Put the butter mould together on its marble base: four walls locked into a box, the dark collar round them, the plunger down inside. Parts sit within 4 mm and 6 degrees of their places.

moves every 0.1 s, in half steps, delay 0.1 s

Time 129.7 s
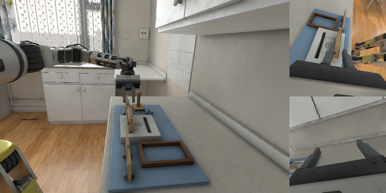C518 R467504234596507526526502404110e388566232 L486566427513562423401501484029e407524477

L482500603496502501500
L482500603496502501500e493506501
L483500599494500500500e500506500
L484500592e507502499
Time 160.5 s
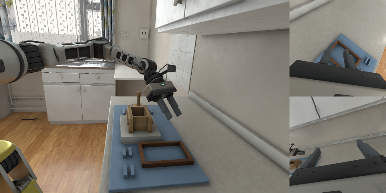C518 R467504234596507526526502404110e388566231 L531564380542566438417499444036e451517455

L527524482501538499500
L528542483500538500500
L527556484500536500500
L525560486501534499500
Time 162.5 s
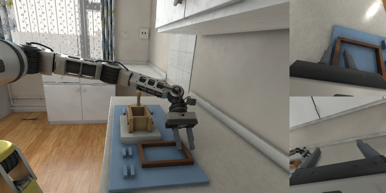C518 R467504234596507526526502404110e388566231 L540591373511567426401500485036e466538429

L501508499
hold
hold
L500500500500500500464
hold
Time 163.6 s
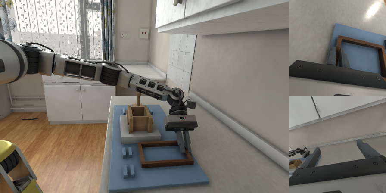C518 R467504234596507526526502404110e388566231 L540592372511567426401500485011e466539429

L494448511500490500500
L487428521501482501500
L476414533503474500500e458436588
L467414541501468499500e449430590
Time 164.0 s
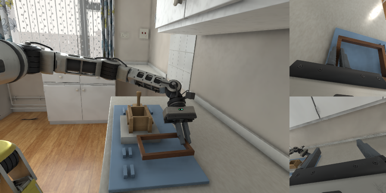C518 R467504234596507526526502404110e388566231 L539582375516567428402500478011e463533438

L465424544500464500500
L465440544500462503500
L465462544501462501500
L463484545500462500500
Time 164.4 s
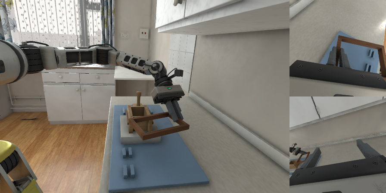C518 R467504234596507526526502404110e388566231 L532565385538568437414501450011e448517458

L463494548500462500500
L463498548501462501500
L463500548501460501500
L463502548501460501500
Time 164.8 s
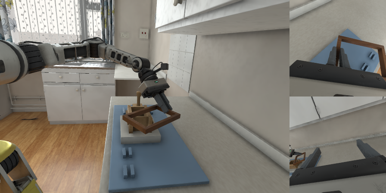C518 R467504234596507526526502404110e388566231 L524564396554568451431502427011e436513466

L463500548501462501500
L463500548501462501500
L465500549500460500500
L463500551500460500500
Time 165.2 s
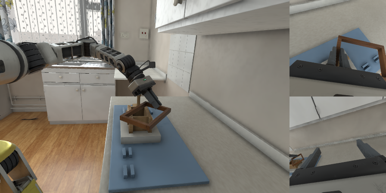C518 R467504234596507526526502404110e388566231 L515564406566569469455503411011e426515472

L462498549501460501500
L462500549501460501500
L462500549500460503500
L459502549500462503500
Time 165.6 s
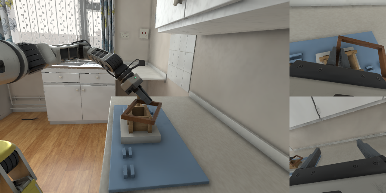C518 R467504234596507526526502404110e388566231 L507564417572569490483504401011e418519475

L460504548501462501500
L463508545501464501500
L473510533501474501500
L482510521500484500500
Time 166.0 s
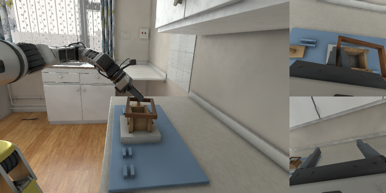C518 R467504234596507526526502404110e388566231 L499565427571570510510504401011e413521476

L490506510500492500500
hold
hold
hold
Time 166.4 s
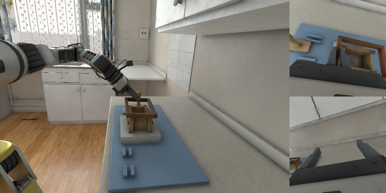C518 R467504234596507526526502404110e388566231 L497566429570570514515505401011e412522476

L501506499
L503512500
L501514501
L499510501
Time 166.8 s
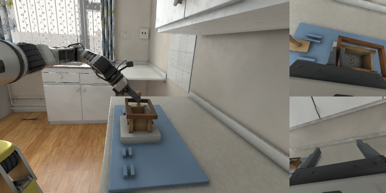C518 R467504234596507526526502404110e388566231 L498567429570570514515504401011e413522476

L496506501
L494502503
L494502506
L496502504499500499500
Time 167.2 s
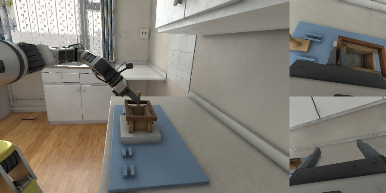C518 R467504234596507526526502404110e388566231 L497569430570570514515504401011e411523477

L497506503497500497500
L499510501496500496500
L500514500497500494500
L501516499497500494500
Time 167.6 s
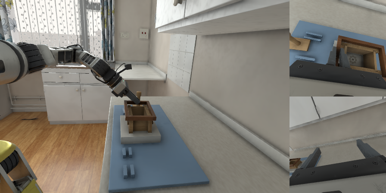C518 R467504234596507526526502404110e388566231 L497570430572568512515502401011e409524477

L503518497
L503518497499500499500
L501514499499500499500
L500510500
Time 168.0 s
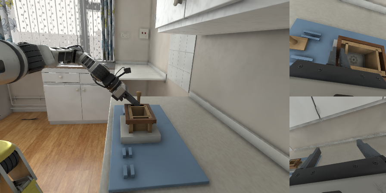C518 R467504234596507526526502404110e388566231 L497574430574567512515500401011e410524477

hold
L500502500
L500502500
hold
L500502500500500500510
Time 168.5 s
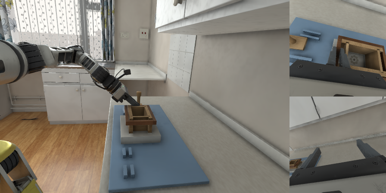C518 R467504234596507526526502404110e388566231 L497575430574566511515500401011e410524477

L499502501500500500508
L500500500
hold
hold
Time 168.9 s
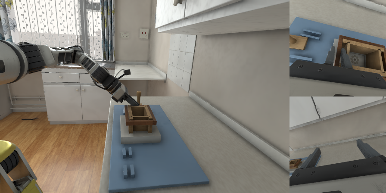C518 R467504234596507526526502404110e388566231 L497575430574567511515500401019e409524477

hold
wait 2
L500490500
L500478500
L500460500
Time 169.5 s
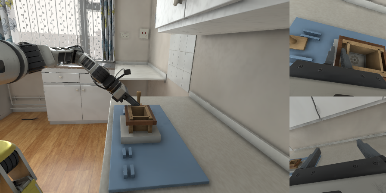C518 R467504234596507526526502404110e388566231 L497573430574566511515500401019e409524477

L500448503500500500504
L500454511500504500500
L500468523501510499514
L500484542500520497500
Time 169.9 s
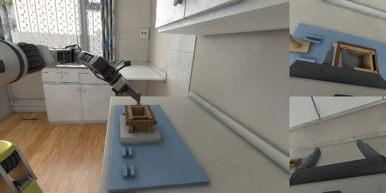C518 R467504234596507526526502404110e388566231 L497565431574566510514500401023e406525477

L501494558500528494511
L500498568500532494500e418538494
L499500572500534494512e431534490
L500498574500534492500e448522490
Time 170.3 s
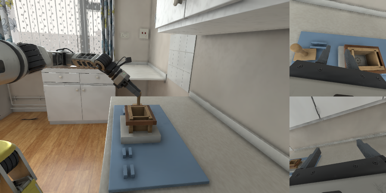C518 R467504234596507526526502404110e388566231 L497563444577564494493499400056e388533477

L499498575500534492504e465510493
L499500575499534493500e484510496
L500498574499536493500e501512499
L499498569499534493500e514516500
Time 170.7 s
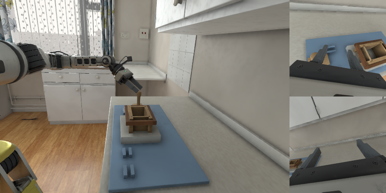C518 R467504234596507526526502404110e388566231 L497563459576560477471499404060e383535476

L497498559499530493500
L497498542499524496500
L499498527500516497500
L500500511
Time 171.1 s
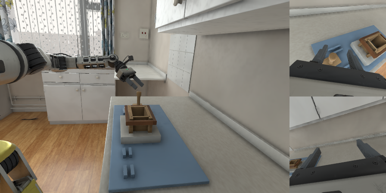C518 R467504234596507526526502404110e388566231 L497562472572556458450500414060e388536476

L500500503
hold
hold
L501508499
L504516499
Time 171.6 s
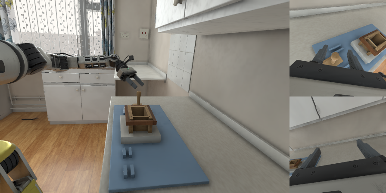C518 R467504234596507526526502404110e388566231 L497562473571556457449500414060e388536476

L506530497
L506542497
L507548496
L507546496
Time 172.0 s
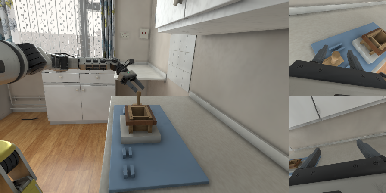C518 R467504234596507526526502404110e388566231 L498568473571556457449500414060e389536476

L506534497
L504522499
L501510499
hold
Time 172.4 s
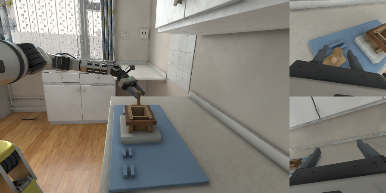C518 R467504234596507526526502404110e388566231 L499576472571556457449500414060e391535477

hold
L500500500499500499460
L500500500499500499460
L500500500500500500460
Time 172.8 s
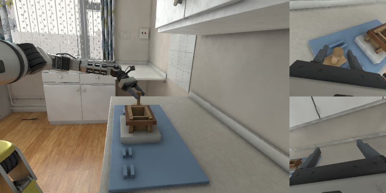C518 R467504234596507526526502404110e388566231 L499576472572555457449500414042e391536477

L500500500500500500473
hold
hold
L500490500
L500478500
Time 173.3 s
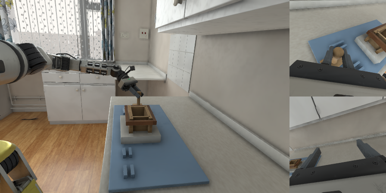C518 R467504234596507526526502404110e388566231 L499575472572555457449500414027e391536477

L499456499
L500438497
L500428492
L501424482501502501500
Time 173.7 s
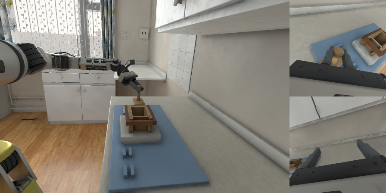C518 R467504234596507526526502404110e388566231 L499563471572555457449500414027e390534477

L503424460
L504430436500502503500e507496501
L504448419e507496501
L506464409501502501500e510494501
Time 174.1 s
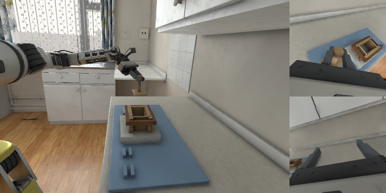C518 R467504234596507526526502404110e388566231 L499550461570557457448500415027e390533477

L506482404501502501500
L506492401501502501500
L504500402500504503500
L504500402500504503500
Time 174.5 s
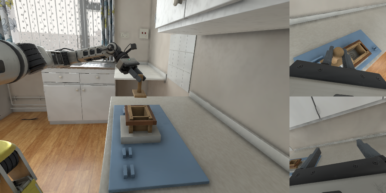C518 R467504234596507526526502404110e388566231 L501547438569558457446500416027e394530478

L504500402503502503500
L504502402503502503500
L504510408
L504516417500502503500
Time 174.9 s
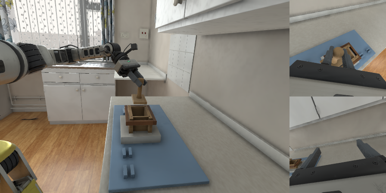C518 R467504234596507526526502404110e388566231 L501548417567560457445500416027e403525478

L503518438
L501516462500502500500
L500508483
hold
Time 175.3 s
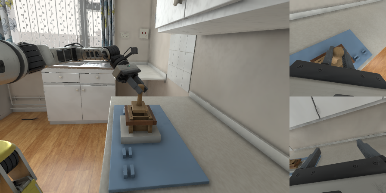C518 R467504234596507526526502404110e388566231 L502551408566561456444500417027e409523477

L500500500
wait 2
L501506501
L501510501
L500512500
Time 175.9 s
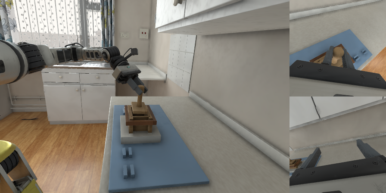C518 R467504234596507526526502404110e388566231 L502552408566561456444500417027e409523477

L500510500
L501506499
L504502496
L504502496
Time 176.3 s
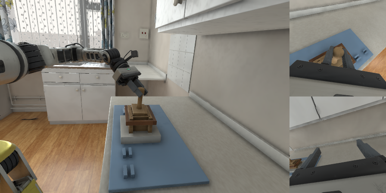C518 R467504234596507526526502404110e388566231 L502553407566561456444500417027e410523477

L501504499499500499500
L499508501497498494500
L494512503496498493500
L493522504496500493500
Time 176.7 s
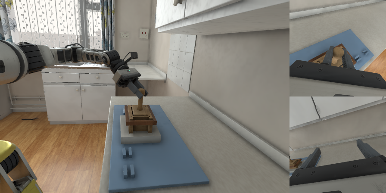C518 R467504234596507526526502404110e388566231 L502555407568558455445500417027e408523477

L492532506494502494500
L496538504
L499542501
L501538499
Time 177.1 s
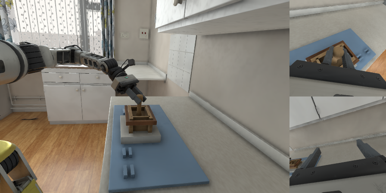C518 R467504234596507526526502404110e388566231 L501563408569555453444500417027e406525477

L500534500
L499524501
L500514500
L500508500
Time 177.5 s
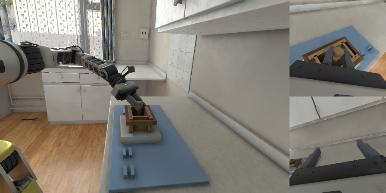C518 R467504234596507526526502404110e388566231 L501568408569555453444500417027e407525477

hold
hold
L500504500501498501530
hold
L500502500500500500500
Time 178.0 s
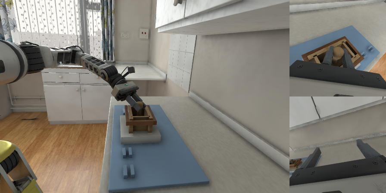C518 R467504234596507526526502404110e388566231 L501569408569555454445500417035e407525477

hold
L494494503
L487486507
L475472517
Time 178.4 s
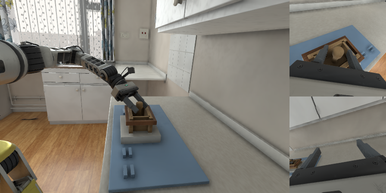C518 R467504234596507526526502404110e388566231 L501568409569555454445500417057e405525477

L459458530
L448446535
L441442537
L441442537
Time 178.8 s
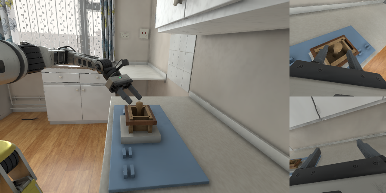C518 R467504234596507526526502404110e388566231 L491559415570555454445500417057e389528477

L443442537e426528483
L453452530
L467468521
L483482511
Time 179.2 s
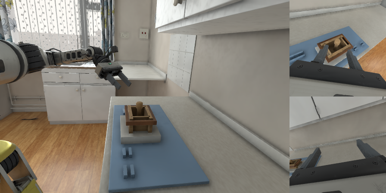C518 R467504234596507526526502404110e388566231 L480547422570555454445500417057e376533474

L493492504
hold
hold
hold
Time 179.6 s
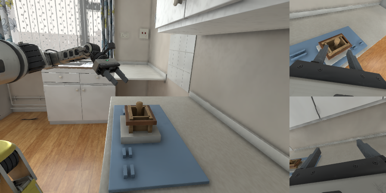C518 R467504234596507526526502404110e388566231 L479546423569555454445500417057e375533474

hold
hold
hold
hold
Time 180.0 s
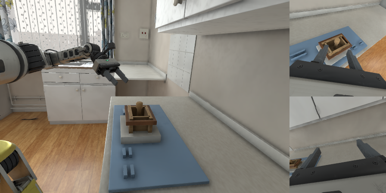C518 R467504234596507526526502404110e388566231 L479546423569555454445500417057e375533474

hold
hold
hold
hold
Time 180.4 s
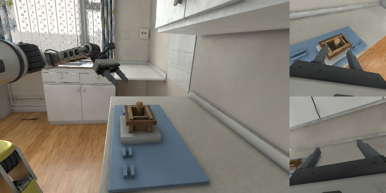C518 R467504234596507526526502404110e388566231 L479546423569555454445500417057e375533474

done
